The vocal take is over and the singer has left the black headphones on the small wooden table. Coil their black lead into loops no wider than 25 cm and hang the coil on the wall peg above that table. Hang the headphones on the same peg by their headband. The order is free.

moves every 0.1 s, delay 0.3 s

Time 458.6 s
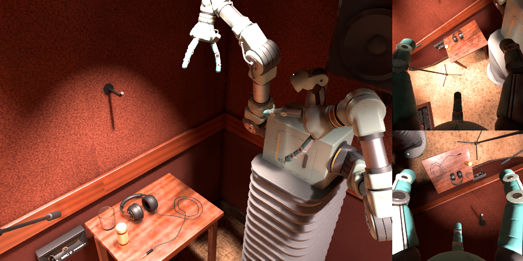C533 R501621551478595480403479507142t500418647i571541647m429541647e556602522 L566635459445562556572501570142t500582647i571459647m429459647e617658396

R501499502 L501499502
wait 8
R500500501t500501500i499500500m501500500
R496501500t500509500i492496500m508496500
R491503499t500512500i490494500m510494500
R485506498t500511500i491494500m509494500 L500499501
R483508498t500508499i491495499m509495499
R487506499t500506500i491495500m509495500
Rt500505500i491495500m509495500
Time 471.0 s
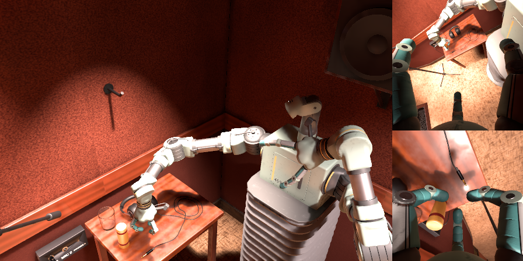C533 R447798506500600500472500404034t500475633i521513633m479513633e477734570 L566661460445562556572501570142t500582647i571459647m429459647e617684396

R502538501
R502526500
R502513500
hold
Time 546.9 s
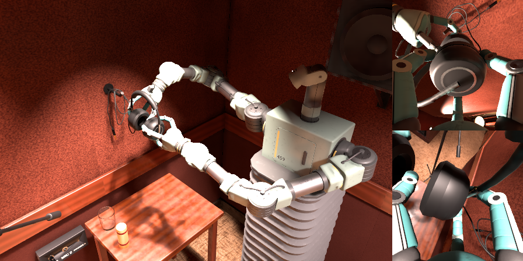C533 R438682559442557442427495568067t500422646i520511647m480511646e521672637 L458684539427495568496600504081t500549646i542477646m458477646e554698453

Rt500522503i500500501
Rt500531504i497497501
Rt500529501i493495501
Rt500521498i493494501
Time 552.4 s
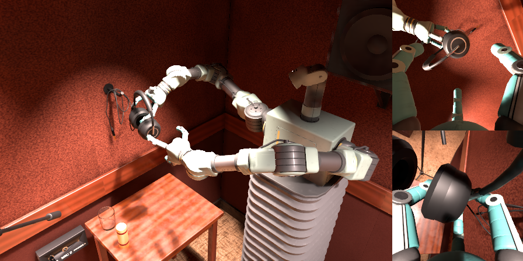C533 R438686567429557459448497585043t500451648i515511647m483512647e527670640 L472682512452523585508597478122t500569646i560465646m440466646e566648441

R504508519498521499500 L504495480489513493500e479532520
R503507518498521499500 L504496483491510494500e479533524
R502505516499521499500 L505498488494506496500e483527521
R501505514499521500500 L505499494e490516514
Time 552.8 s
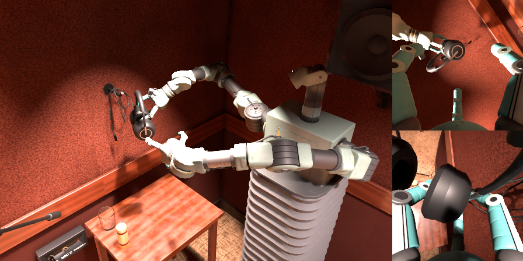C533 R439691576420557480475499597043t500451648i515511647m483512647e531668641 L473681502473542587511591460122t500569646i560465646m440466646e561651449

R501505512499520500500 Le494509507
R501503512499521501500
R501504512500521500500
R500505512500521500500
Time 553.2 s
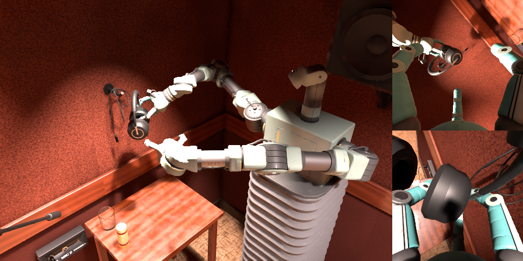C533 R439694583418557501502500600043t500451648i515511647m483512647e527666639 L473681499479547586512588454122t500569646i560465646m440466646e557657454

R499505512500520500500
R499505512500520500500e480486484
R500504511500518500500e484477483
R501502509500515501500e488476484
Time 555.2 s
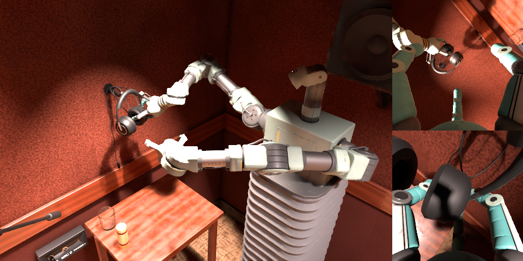C533 R437698592428558539548500588043t500451648i515511647m483512647e516655629 L474681499479547586512588454122t500569646i560465646m440466646e558656453

hold
hold
hold
hold
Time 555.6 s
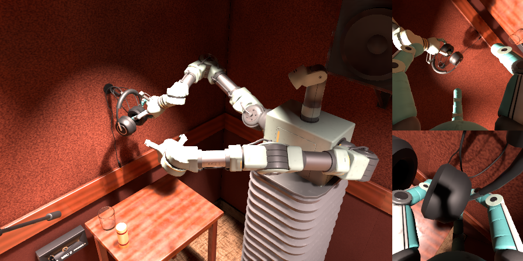C533 R437698592428557539548500588043t500451648i515511647m483512647e516655629 L474681499479547586512588454122t500569646i560465646m440466646e558656453

hold
hold
hold
hold
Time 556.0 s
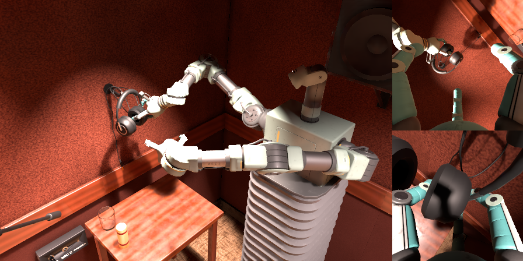C533 R437698592428558539548500588043t500451648i515511647m483512647e516655629 L474681499479547586512588454122t500569646i560465646m440466646e558656453

hold
hold
hold
R499498503498503501500
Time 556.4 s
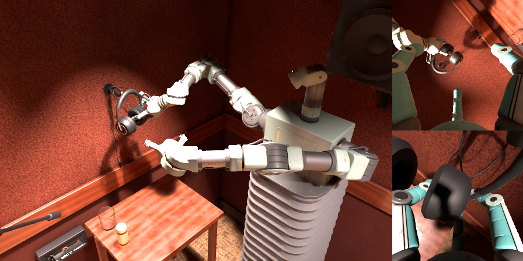C533 R437698592428558539548500588043t500451648i515511647m483512647e516655629 L474681499479547586512588454122t500569646i560465646m440466646e558656453

R496499506496506502500
R492500510494510503500e493502496
R490501513493512503500e492502495
R489501515493513503500e492500494
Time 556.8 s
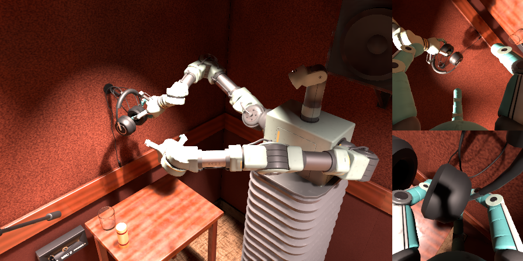C533 R436698593429558540551502586043t500451648i515511647m483512647e515655629 L474681499479547586512588454122t500569646i560465646m440466646e558656453

R489501515494511503500e493499494
R489500514496508503500e495496494
R489499514497506502500e496494494
R490500513e497493494
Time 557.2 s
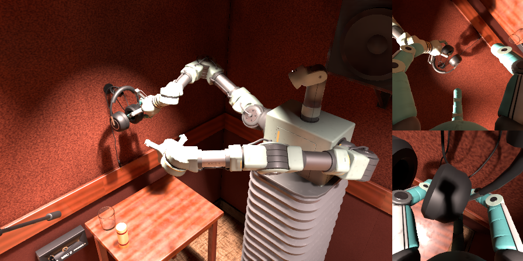C533 R433699597433559545562510578043t500451648i515511647m483512647e513655628 L474681499479547586512588454122t500569646i560465646m440466646e558656453

R491499512499502501500e497494495
R495499508500501501500e497496496
hold
hold
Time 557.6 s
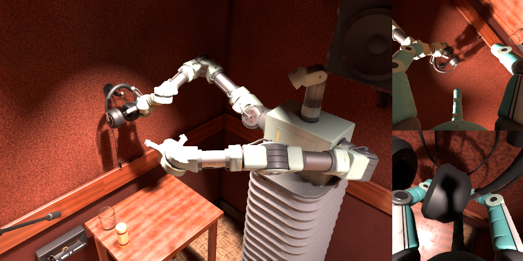C533 R427700603436559549567513573043t500451648i515511647m483512647e513651626 L474681499479547586512588454122t500569646i560465646m440466646e558656453

hold
hold
hold
R503498500
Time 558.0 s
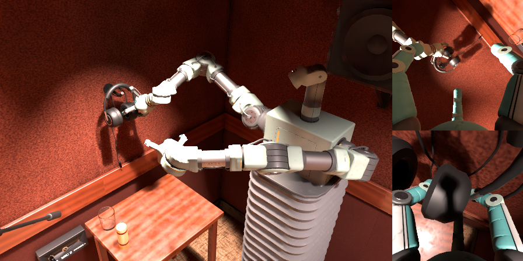C533 R426701604436559549567513573043t500451648i515511647m483512647e513650625 L474681499479547586512588454122t500569646i560465646m440466646e558655453

R503501499
R503503499e496499496
R502504499e496497495
R502504499e496497495
R503504499e496498495
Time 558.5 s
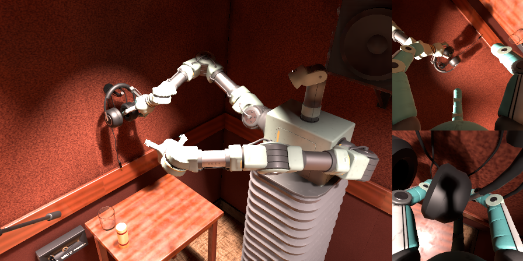C533 R427702604436559549567513573043t500451648i515511647m483512647e512650625 L474681499479547586512588454122t500569646i560465646m440466646e558655453

R503504500e496498495
R503503500e496498495
R502503500e496500497
R502503500
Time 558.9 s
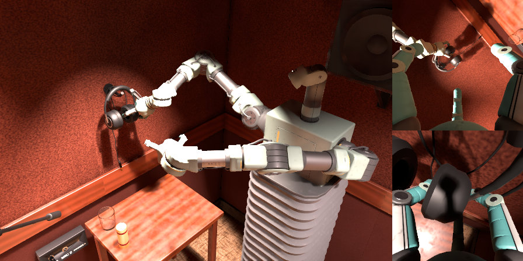C533 R427704604436559549567513573043t500451648i515511647m483512647e512648624 L474681499479547586512588454122t500569646i560465646m440466646e558656453

R502503500
R502503500
R502503500
R503503500
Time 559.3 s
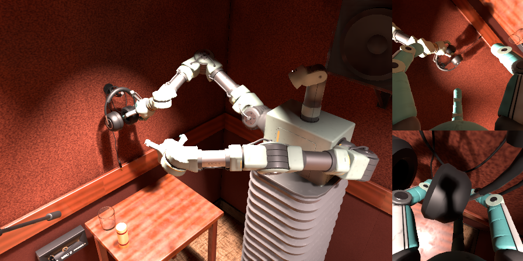C533 R427706604436559549567513573043t500451648i515511647m483512647e512647623 L474681499479547586512588454122t500569646i560465646m440466646e558655453

R503505500
R502498501
hold
hold
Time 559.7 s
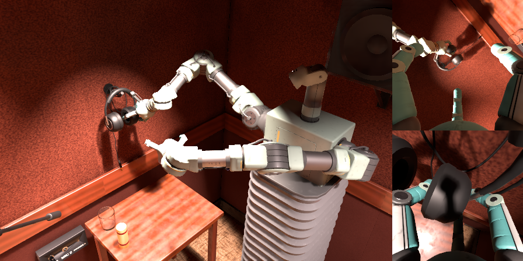C533 R427707604435558549567514573043t500451648i515511647m484511647e511648623 L474681499479547586511588454122t500569646i560465646m440466646e558655453

hold
hold
hold
R503498499t500492500i509505500m491505500
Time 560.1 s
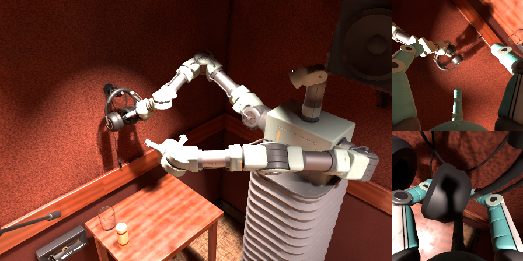C533 R426707604435559549567514573043t500451648i515511647m484512647e511648623 L474681499479547586512588454122t500569646i560465646m440466646e557656453

Rt500474496i507504498m492505499
R502498500t500474496i507504498m492504498
Rt500476495i507504500m494503500
Rt500495500i504501502m498500501
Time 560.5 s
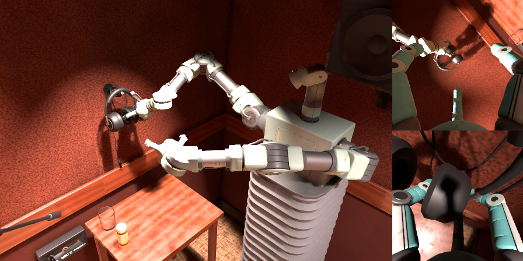C533 R427707604435559549567513573055t500442648i520513646m479514647e511648623 L474681499479547586512588454122t500569646i560465646m440466646e558655453

Rt500505502i502500502m500499501
Rt500509503i500499501
Rt500507501i499499500m501498500
hold
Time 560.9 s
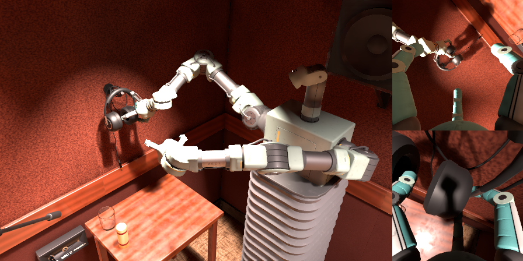C533 R427707604436559549567513573074t500425645i525516647m474516647e511648623 L474681499479547586512588454122t500569646i560465646m440466646e558655453

Rt500502500i500499500
hold
hold
hold
hold
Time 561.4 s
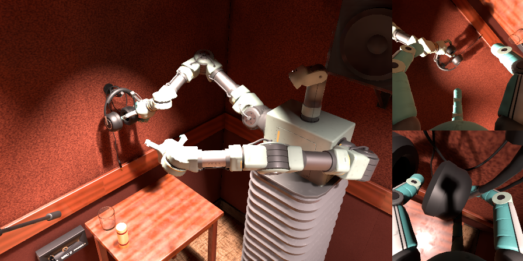C533 R427707604436559549567513573068t500432646i525514647m475514647e511648623 L474681499479547586512588454122t500569646i560465646m440466646e558655453

R502499501
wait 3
R507497502
R512495502
R517490499
R520485494
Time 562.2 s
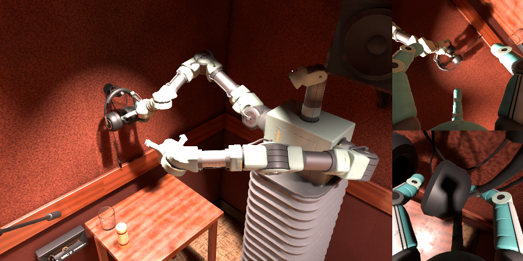C533 R427707604436559549567513573068t500432646i525514647m475514647e512647623 L474681499479547586512588454122t500569646i560465646m440466646e558655453

R523480488
R525477484
R526476481
R526476482
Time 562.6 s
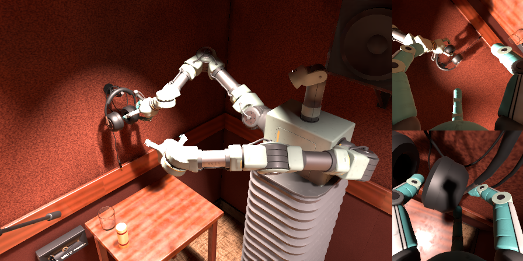C533 R432703603435559549567513573068t500432646i525514647m475514647e516643623 L474681499479547586512588454122t500569646i560465646m440466646e558655453

R523479484
R520483488
R513489493
hold
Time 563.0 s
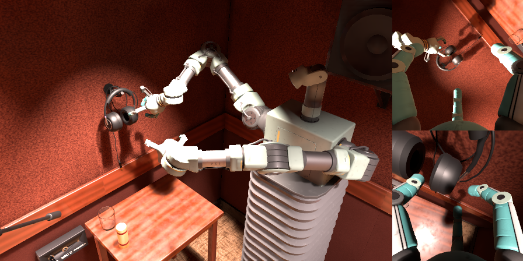C533 R441695596435559549567513573068t500432646i525514647m475514647e519636621 L474681499479547586512588454122t500569646i560465646m440466646e557656453

hold
hold
hold
hold
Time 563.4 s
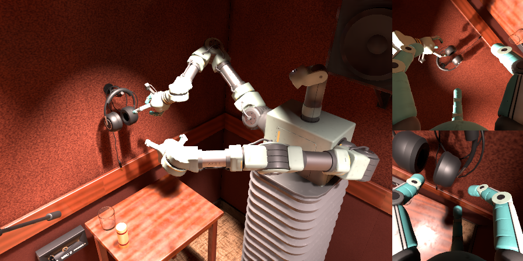C533 R445692594435559549567513573068t500432646i525514647m475514647e520633620 L474681499479547586511588454122t500569646i560465646m440466646e557656453

hold
hold
R502499500
R502502500e496507499 L504503501e497509503
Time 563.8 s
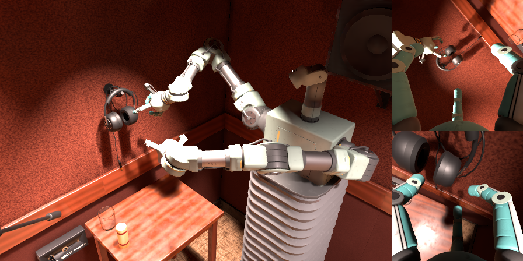C533 R445692594436559549567513573068t500432646i525514647m475514647e520633620 L474681499479547586512588454122t500569646i560465646m440466646e557656453

R502508500e496513499 L504509501e497515503
R502515500e496520499 L504516501e497522503
R501522500e496525499 L504522500e498527502
R501527500e495528499 L504528500e498529501
R502528500e495529499 L504529500e498530501
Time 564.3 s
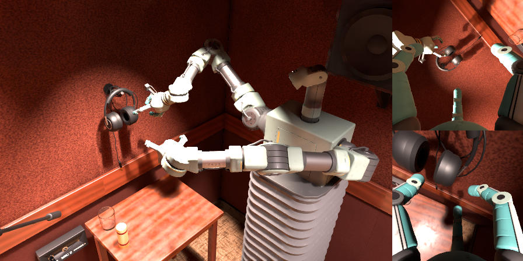C533 R445694594436559549567513573068t500432646i525514647m475514647e520637621 L474683499479547586512588454122t500569646i560465646m440466646e557659453

R502525500e496527499 L504525500e498529502
R502521500e497525499 L504521500e498528503
R502520500e497525499 L504521501e498528503
R502521500e497525499 L504522501e498528503
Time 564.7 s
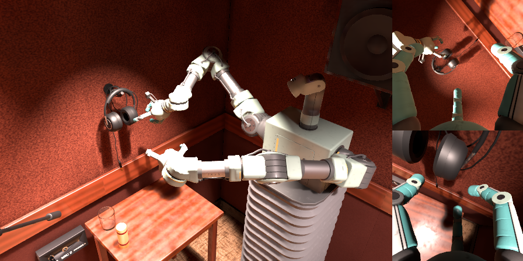C533 R445705594435559549567513573068t500432646i525514647m475514647e519647621 L474694499479547586512588454122t500569646i560465646m440466646e557668453

R502523500e497526499 L504523501e498529503
R502523500e497526499 L504523500e498529503
R502522500e498526499 L503522500e498529503
R502521500e497525499 L503522500e498529503
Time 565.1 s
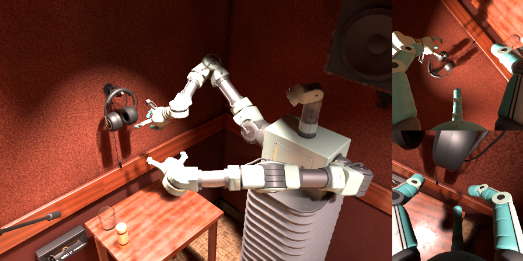C533 R445714594435559549567513573068t500432646i525514647m475514647e519656621 L474702499479547586511588454122t500569646i560465646m440466646e558677453

R502520500e497524499 L504521501e497528503
R502521500e497525499 L504522501e498527503
R502521500e497525499 L504521500e498527503
R502519500e498524499 L503520500e498528504
